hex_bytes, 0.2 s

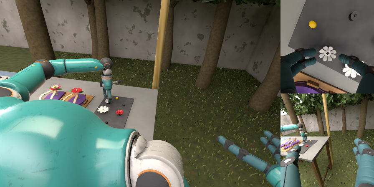R 301 295 289, -20 7 98, 98 8 19, 126, tips 0 -75 146, 12 74 147, -12 74 147. L -172 526 806, 0 100 0, 37 0 -93, 49, tips 0 34 131, 12 -32 131, -12 -32 131. Base. Camera 551, 3 50 86, 100 -6 0

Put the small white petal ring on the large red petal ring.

8008008008008008000008008008008008008008008008008017FE85B8008008009F98007F17FD800800800800800800800800800
